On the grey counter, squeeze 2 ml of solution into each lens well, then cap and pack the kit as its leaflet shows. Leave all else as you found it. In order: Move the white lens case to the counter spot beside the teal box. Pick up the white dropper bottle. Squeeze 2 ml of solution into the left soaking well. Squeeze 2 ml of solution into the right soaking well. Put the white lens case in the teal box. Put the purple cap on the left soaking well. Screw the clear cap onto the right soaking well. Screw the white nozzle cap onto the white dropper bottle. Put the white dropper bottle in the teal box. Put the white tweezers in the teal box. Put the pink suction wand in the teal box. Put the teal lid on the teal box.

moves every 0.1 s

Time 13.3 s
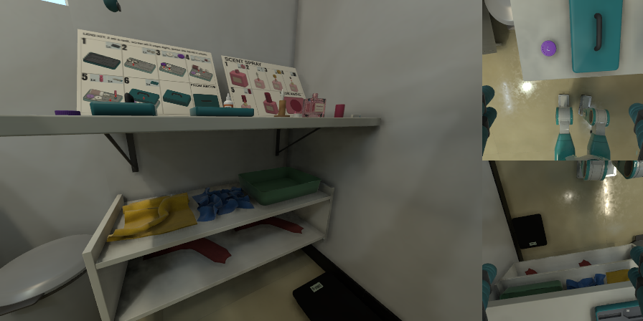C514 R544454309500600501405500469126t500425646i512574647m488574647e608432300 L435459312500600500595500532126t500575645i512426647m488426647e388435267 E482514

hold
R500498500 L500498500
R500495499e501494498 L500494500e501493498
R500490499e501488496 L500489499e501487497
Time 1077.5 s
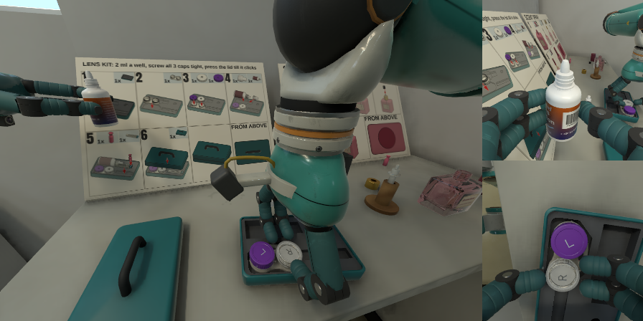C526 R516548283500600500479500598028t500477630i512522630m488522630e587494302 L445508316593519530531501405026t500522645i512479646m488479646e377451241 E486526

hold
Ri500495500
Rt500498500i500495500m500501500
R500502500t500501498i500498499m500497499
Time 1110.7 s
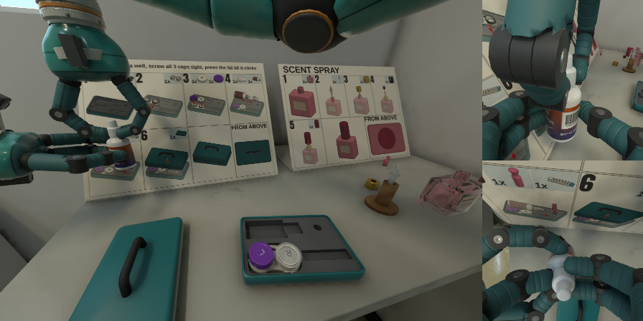C526 R450520316500600499594500534008t500485629i512509630m488511630e519482297 L447527315582519554555500417025t500521645i512479647m488479646e373465236 E486526

Rt500504498i500497499m500496499
Rt500499500i500501500m500501500
Rt500498500i500502500m500502500
Rt500497500i500503500m500504500
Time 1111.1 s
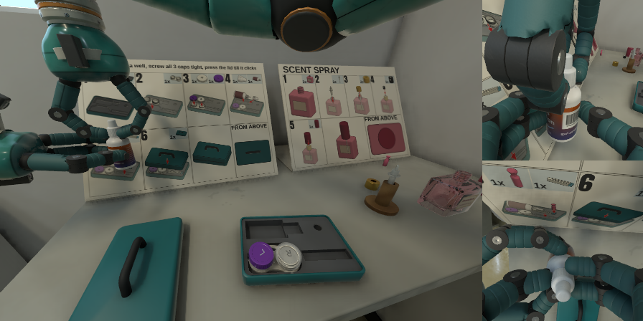C526 R450520316501600499594500534012t500483630i512510630m488513629e519481297 L447527315582519555556500417025t500521645i512479646m488479646e373465236 E486526

Rt500497499i500503500
Ri500503500
R500501499t500499500i500503501m500502501
R500500499500498500500t500501500m500501500
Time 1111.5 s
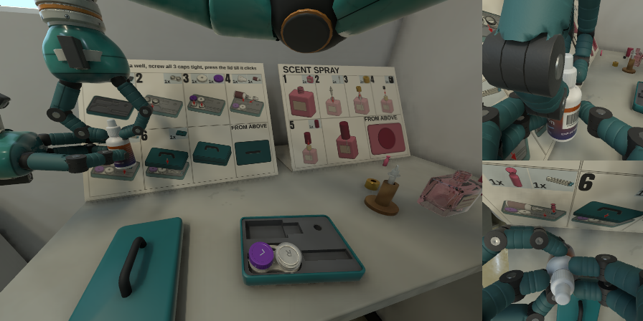C526 R450521316501600499594499534017t500480629i512513630m488516630e519482297 L447527315582519555556500417025t500522645i512480646m488480646e373465236 E486526

R500500500500485500500
R500500500500470500500e504493504
R500500500500461500500i500501500e505488506
R500500501499460500500
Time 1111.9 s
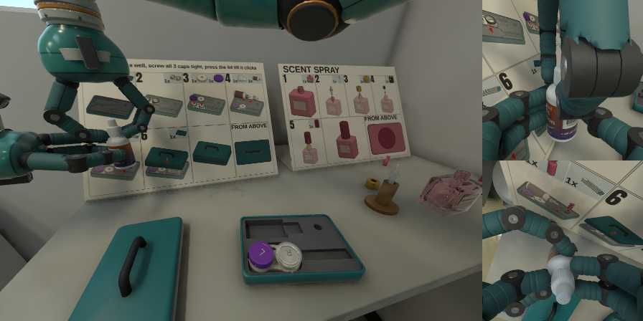C526 R450520316501600500570500571017t500481629i512514631m488516630e520479299 L447527315582519555556500417025t500522645i512480646m488480646e373464236 E486526

R500500501499460500500i500499500
R500501500500462500500
R501500500500474500500
hold
